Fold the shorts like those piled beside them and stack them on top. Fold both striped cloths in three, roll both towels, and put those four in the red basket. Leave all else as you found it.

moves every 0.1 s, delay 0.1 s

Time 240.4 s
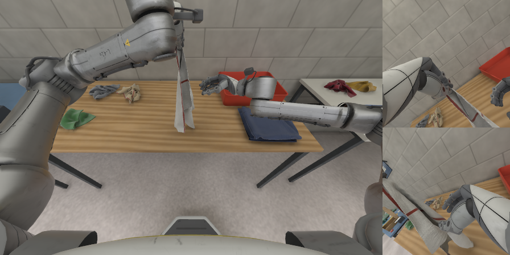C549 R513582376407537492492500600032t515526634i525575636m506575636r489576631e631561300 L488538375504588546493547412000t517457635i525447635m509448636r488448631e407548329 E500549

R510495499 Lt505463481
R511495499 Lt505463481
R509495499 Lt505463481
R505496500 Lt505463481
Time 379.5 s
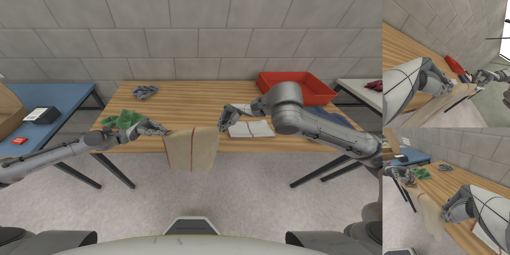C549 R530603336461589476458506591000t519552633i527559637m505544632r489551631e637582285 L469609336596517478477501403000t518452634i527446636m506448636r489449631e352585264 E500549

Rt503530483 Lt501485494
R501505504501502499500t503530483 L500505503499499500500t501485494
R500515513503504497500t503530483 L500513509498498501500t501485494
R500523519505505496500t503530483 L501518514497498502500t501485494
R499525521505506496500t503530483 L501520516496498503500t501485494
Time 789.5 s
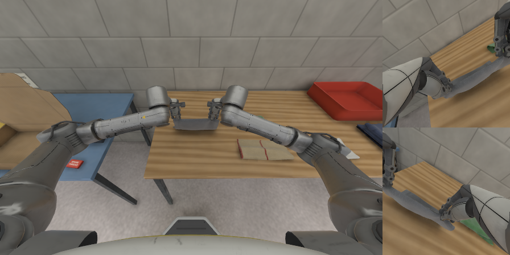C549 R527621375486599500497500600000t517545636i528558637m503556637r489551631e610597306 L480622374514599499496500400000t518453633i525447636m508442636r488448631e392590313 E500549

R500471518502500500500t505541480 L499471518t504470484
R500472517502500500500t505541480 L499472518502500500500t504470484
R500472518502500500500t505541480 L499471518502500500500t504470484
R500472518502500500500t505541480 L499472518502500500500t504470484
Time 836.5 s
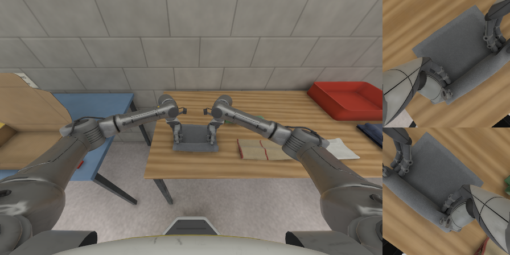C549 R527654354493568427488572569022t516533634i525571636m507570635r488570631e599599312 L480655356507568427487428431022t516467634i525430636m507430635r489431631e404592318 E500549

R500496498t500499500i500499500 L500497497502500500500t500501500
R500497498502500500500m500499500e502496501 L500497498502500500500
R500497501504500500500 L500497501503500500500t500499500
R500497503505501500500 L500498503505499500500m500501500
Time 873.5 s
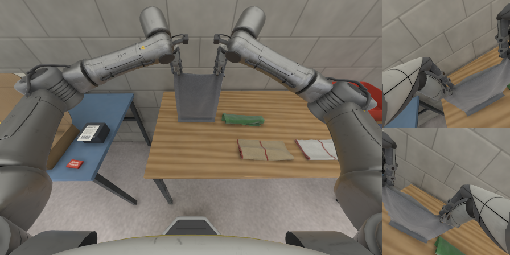C549 R530573401486599508498491600000t517540635i526555636m507556635r489551632e605560322 L483573401514599508498509400000t517460635i527445636m508445635r489448632e402553327 E500549

Rt505540480 Lt505463482
Rt505540480 Lt505463482
Rt505540480 Lt505463482
Rt505540480 Lt505463482
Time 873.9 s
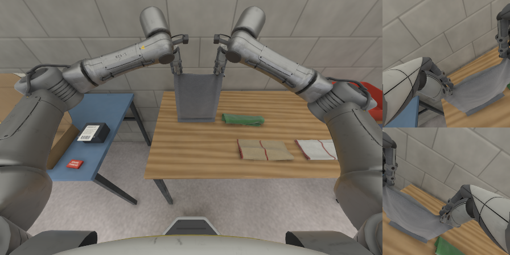C549 R530573401486599508498491600000t517540635i526555636m507556635r489551632e605560322 L483573401514599508498509400000t517460635i527445636m508445635r489448632e402553327 E500549

Rt505540480 Lt505463482
Rt505540480 Lt505463482
Rt505540480 Lt505463482
Rt505540480 Lt505463482
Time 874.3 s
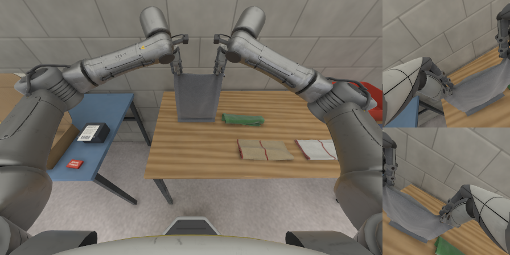C549 R530573401486599508498491600000t517540635i526555636m507556635r489551632e605560322 L483573401514599508498509400000t517460635i527445636m508445635r489448632e402553327 E500549

Rt505540480 Lt505463482
Rt505540480 Lt505463482
Rt505540480 Lt505463482
Rt505540480 Lt505463482
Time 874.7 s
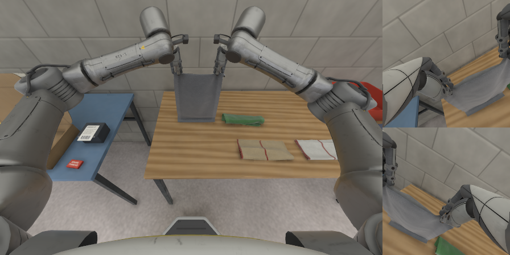C549 R530573401486599508498491600000t517540635i526555636m507556635r489551632e605560322 L483573401514599508498509400000t517460635i527445636m508445635r489448632e402553327 E500549

Rt505540480 Lt505463482
Rt505540480 Lt505463482
Rt505540480 Lt505463482
Rt505540480 Lt505463482
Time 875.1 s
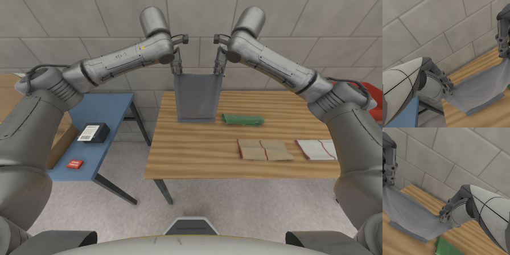C549 R530573401486599508498491600000t517540635i526555636m507556635r489551632e605560322 L483573401514599508498509400000t517460635i527445636m508445635r489448632e402553327 E500549

Rt505540480 Lt505463482
Rt505540480 Lt505463482
Rt505540480 Lt505463482
Rt505540480 Lt505463482
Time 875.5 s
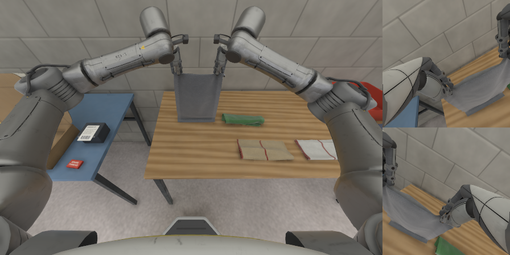C549 R530573401486599508498491600000t517540635i526555636m507556635r489551632e605560322 L483573401514599508498509400000t517460635i527445636m508445635r489448632e402553327 E500549

R499498499t505540480 Lt505463482
R499493503501501500500t505540480 L499494503501500500500t505463482
R500488508502501500500t505540480 L499488507502500500500t505463482
R500485510502500500500t505540480 L500485510502500500500t505463482
R500485510502500500500t505540480 L500485510503500500500t505463482
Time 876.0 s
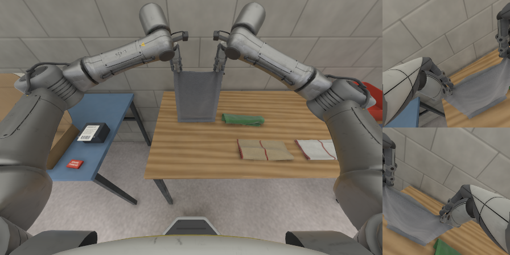C549 R530570404486598510499490599000t517540635i526555636m507556635r489551632e603559323 L483571404514599510498510401000t517460635i527445636m508445635r489448632e403552327 E500549

R500485510503500500500t505540480 L500485510503499499500t505463482
R500485510503501500500t505540480 L500485510503499499500t505463482
R500489510503501500500t505540480 L500488510t505463482
R500493510t505540480 L499493510502500500500t505463482
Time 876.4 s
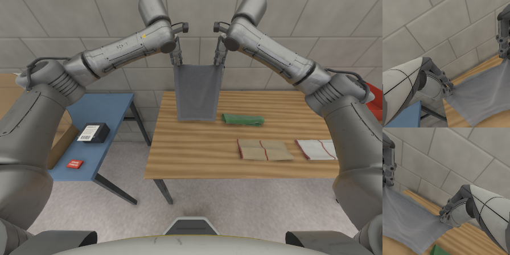C549 R530565409486598513499487599000t517540635i526555636m507556635r489551632e601556325 L484565409515598513499514401000t517460635i527445636m508445635r489448632e405549328 E500549

R500496511502500500500t505540480 L500496510502500500500t505463482
R500496510502500500500t505540480 L500496511503500500500t505463482
R500496510502500500500t505540480 L500496510t505463482
R500496509502500500500t505540480 L499496509502499500500t505463482
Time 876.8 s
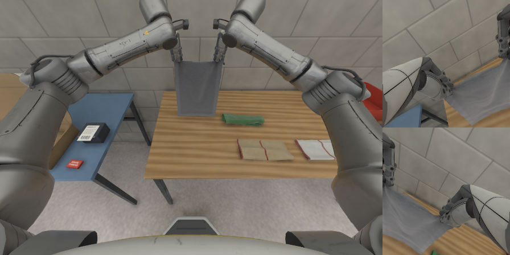C549 R530563413486598515499484599000t517540635i526555636m507556635r489551632e599555326 L483563414515598516498516401000t517460635i527445636m508445635r489448632e408548329 E500549

R500500502t505540480 L500500502501500500500t505463482
R499505494500500500500t505540480e502501499 L500505494500500500500t505463482
R500508489499500500500t505540480 L500508489499500500500t505463482
R500508488t505540480 L499507488499500500500t505463482
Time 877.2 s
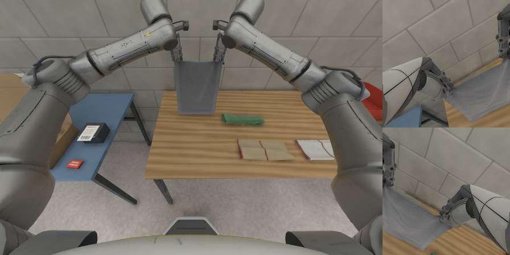C549 R530564414486598516499484599000t517540635i526555636m507556635r489551632e598555326 L484565414514598516499516401000t517460635i527445636m508445635r489448632e408549329 E500549

R500508489498500500500t505540480 L499508489498501500500t505463482
R499508489t505540480 L499509489t505463482e495503499
R499511486498500500500t505540480 L500511486498500500500t505463482
R500514483497499500500t505540480 L500513483497500500500t505463482
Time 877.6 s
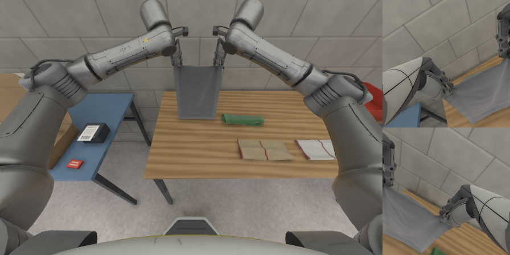C549 R530568410486598514499486599000t517540635i526555636m507556635r489551632e601557325 L483568410514598514498515401000t517460635i527445636m508445635r489448632e406550328 E500549

R500514481497499500500t505540480 L500514481497500500500t505463482
R500514481497500500500t505540480 L500515481497501500500t505463482
R500515481497500500500t505540480 L499516481497501500500t505463482
R499515481497499500500t505540480 L499515481497500500500t505463482
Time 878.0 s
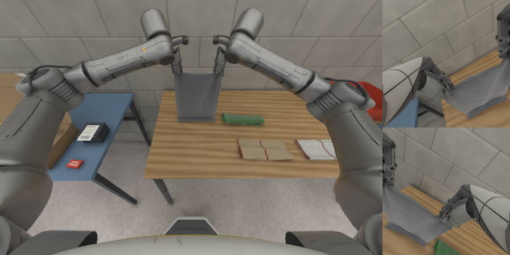C549 R530574403486598510499489599000t517540635i526555636m507556635r489551632e604561323 L483574403515598510498511401000t517460635i527445636m508445635r489448632e402553327 E500549

R499517480497499500500t505540480 L499517480497500500500t505463482
R500519478496499500500t505540480 L500518478496501501500t505463482
R500520477496499499500t505540480 L500520477495501501500t505463482
R500520477495499499500t505540480 L500520477495501500500t505463482
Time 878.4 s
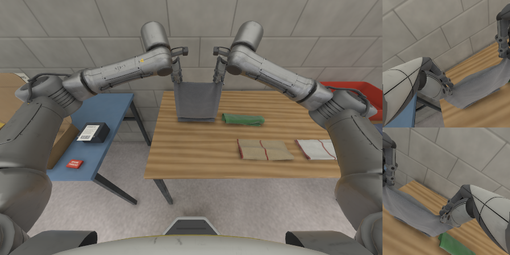C549 R530582394486599506497494600000t517540635i526555636m507556635r489551632e608565320 L483582394514599506497506400000t517460635i527445636m508445635r489448632e399558325 E500549

R500520477495500500500t505540480e507507494 L500520477496501500500t505463482
R500520477495500500500t505540480 L499520477496501500500t505463482
R499520477496499500500t505540480 L500520477495500500500t505463482e495510496
R499520477496499500500t505540480 L500520477495500500500t505463482i493522490e495508496
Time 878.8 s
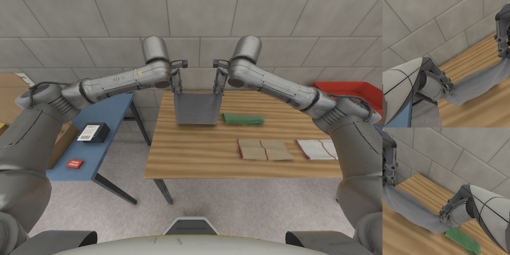C549 R530591385486599499497500600000t517540635i526555636m507556635r489551632e611569317 L483591385514599500496500400000t517460635i527445636m508445635r489448632e396562323 E500549

R500521477495499500500t505540480 L500521477495501500500t505463482
R500522476495499500500t505540480 L500523476495501501500t505462482m498511495
R500523476495499500500t505540480 L499523476495501501500t505462482i494523489
R499523476495499499500t505540480 L499523475495501500500t505462482
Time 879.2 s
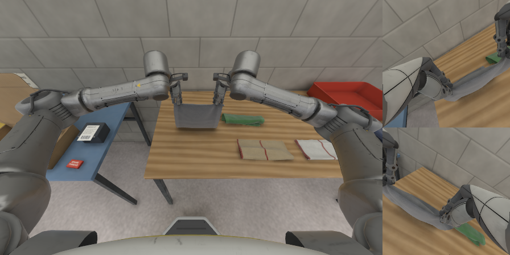C549 R530600375486599494496506600000t517540635i526555636m507556635r489551632e614574314 L483601376514599493496493400000t517461635i525445636m507446635r489448632e393567321 E500549

R499523476494499499500t505540480 L500523476495501500500t505462482
R499523476494500500500t505540480 L500524476495501500500t505462482m499510494
R500523476495500500500t505540480 L500524476495501500500t505462482
R500523475495499500500t505540480 L500523475495501500500t505462482
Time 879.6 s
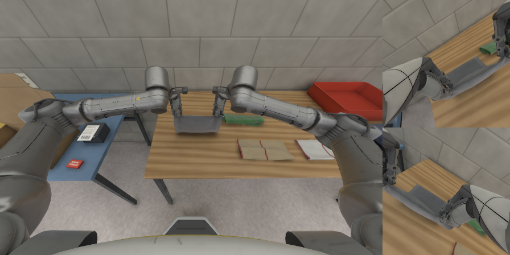C549 R530610366486598486495514599000t517540635i526555636m507556635r489551632e616579310 L483611366514598486494487401000t517461635i525445636m506446635r489448632e391573319 E500549

R500523475495499500500t505540480 L499523476495500501500t505462481
R500523476495499500500t505540480 L499523476495500501500t505462481
R500522479495499499500t505540480 L500522478494501500500t505462481e498510495
R499520481494499499500t505540480 L500520480494501500500t505462481
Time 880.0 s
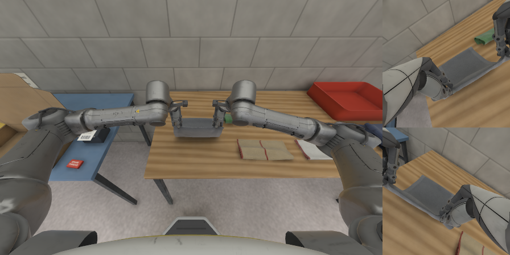C549 R530620356487597479494520598000t517540635i526555636m507556635r489551632e618585306 L483621356513597479494480402000t517461635i525445636m505446635r489448632e390579316 E500549

R499519482494499500500t505540480 L499519482494501500500t505462481
R500519482494499500500t505540480 L500519482494501500500t505462481
R500519481494499500500t505540480 L500519482494501500500t505461481
R500519482493499500500t505540480 L500518482494501501500t505461481
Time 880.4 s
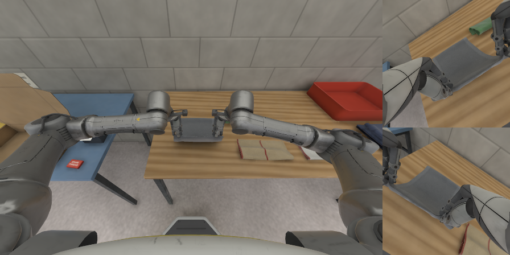C549 R530629348488595471493528596000t517540635i526555636m507556635r489551632e619589303 L483629348513595471492471404000t517461635i525445636m505446635r489448632e389583314 E500549

R499518482494499500500t505540480 L500518482494501501500t505461481
R499519482494499499500t505540480 L500519482493501500500t505461481
R499518483493499499500t505540480 L500519483493501500500t505461481
R500517484492499500500t505540480 L499518484493501500500t505461481
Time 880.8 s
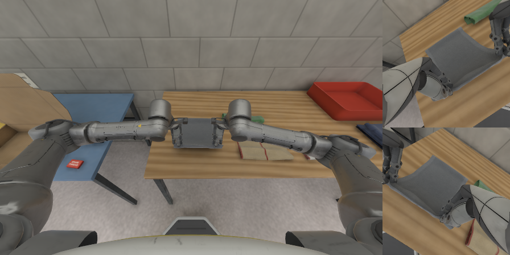C549 R529637341489592462492537593000t517540635i526555636m507556635r489551632e619593301 L483637341512592462491463408000t517461635i525445636m505446635r489448632e389588312 E500549

R500517484492499500500t505540481 L500517484492501500500t505461481
R500517484492499500500t505540481 L500516485492501500500t505461481
R500517484492499500500t505540480 L500517485492501501500t505461481
R500516485493499500500t505540480 L499516485492501501500t505461481
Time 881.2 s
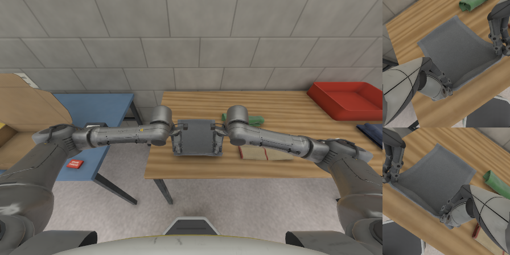C549 R530644334489587452491547588000t517540635i526555636m507556635r489551632e619596299 L483644334511587452490453412000t517461635i525445636m505446635r489448632e389592310 E500549

R500510490495499499500t505540480 L499511489t505461481
R500504496t505540480 Lt505461481
Rt505540480 Lt505461481
Rt505540480 Lt505461481
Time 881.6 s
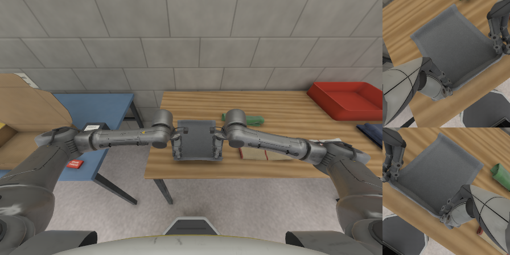C549 R530648331490584447490553584000t517540635i526555636m507556635r489551632e619598298 L483648331510584447490448415000t517461635i525445636m505447635r489448632e389594309 E500549

Rt505540480 Lt505461481
Rt505540480 Lt505461481
R500500498502500500500t505540480 L500500498502500500500t505461481
R500503496506501501500t505540480 L500503496505500500500t505461481
R500506494508501501500t505540480e505506491 L499506494508499500500t505461481
R500507493509501500500t505540480e505507490 L499507493510499499500t505461481e495508492
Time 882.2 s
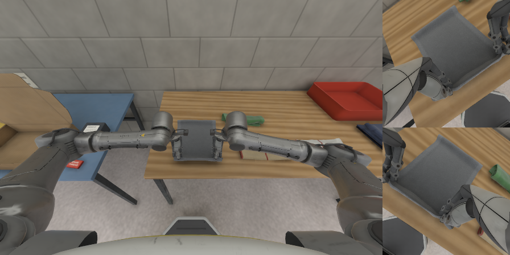C549 R530649330489587451490548587000t517540635i526555636m507556635r489551632e619599296 L483649330510586451490452413000t517461635i525445636m505446635r489448632e389595308 E500549

R500506493510502500500t505540480 L500507493510499499500t505461481
R500507493510502500500t505540480 L500507494509498499500t505461481
R500507494510501500500t505540480 L500507494509498500500t505462482
R500507495510501500500t505540480 L499507495510499500500t505462482
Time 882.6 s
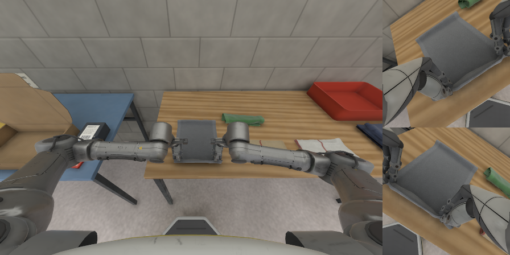C549 R530652329488592464492536593000t517540635i526555636m507556635r489551632e621603292 L483652329512592463492464407000t517461635i525445636m505446635r489448632e387598305 E500549

R500506496510501501500t505540480 L500506496510499500500t505462482
R500507497509501501500t505540480 L500507497510499499500t505462482
R500507497509501500500t505539480 L500507497510499499500t505462482
R500507497510502500500t505539480 L499507497509498500500t505462482
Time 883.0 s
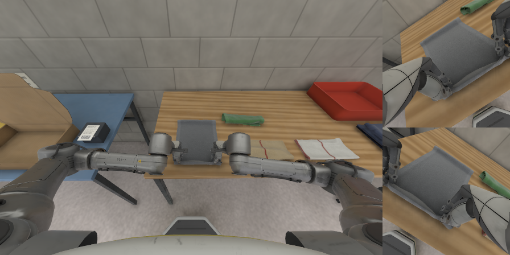C549 R530655328487596476493523597000t517540635i526555636m507556636r489551632e622607286 L483655328513596477493478403000t517461635i525445636m505446635r489448632e387604301 E500549

R499506497508501500500t505540480 L499505497508499500500t505462482
R500504498504501500500t505540481 L500503498t505462482
Rt505540481 L500501499t505462482
Rt505540481 Lt505462482
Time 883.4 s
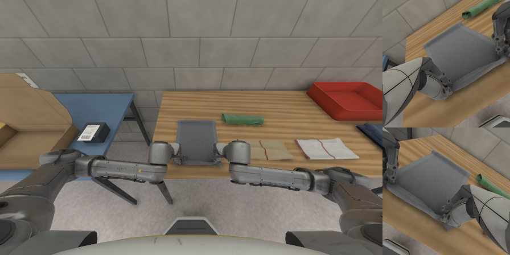C549 R530657328487598486495514599000t517540635i526555636m507557636r489551632e622611282 L483657328513598486494486401000t517460635i525445636m505446635r489448632e387608297 E500549

Rt505540481 Lt505462482
Rt505540481m499487494 Lt505462482
Rt505540480 Lt505462482
Rt505540480 Lt505462482
Rt505540480 Lt505462482
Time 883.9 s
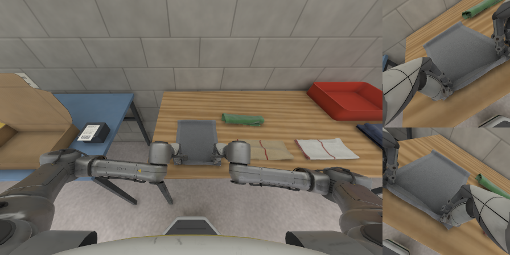C549 R530657328487598485495514599000t517540636i526555636m509557636r489551632e622611281 L483657328513598485494486401000t517460635i525445636m505446635r489448632e387608297 E500549

R500500499501500500500t505540480 Lt505462482
R500499501504500500500t505540480 L500498501504499500500t505462482
R500497503507501500500t505540480 L500497503508498500500t505462482
R500496505509501500500t505540480 L500497504509498499500t505462482
R500496506510501501500t505540480 L500497504509499499500t505462482e499503497
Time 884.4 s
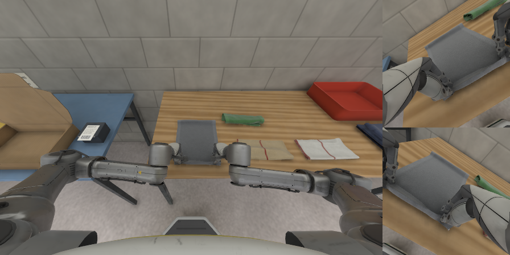C549 R530657329487599490496509599000t517540636i526555636m509557636r489551632e622612280 L483657329513599491495491400000t517460635i525445636m505446635r489448632e387609296 E500549

R500498505508501501500t505540480 L499498504508500500500t505462482e499501498
R500500505505501500500t505540480 L499500504505500500500t505462482e500501499
R500501505504500500500t505540480 L500501503504499500500t505462482e500502498
R500501505504500500500t505540480 L500501503503499500500t505462482
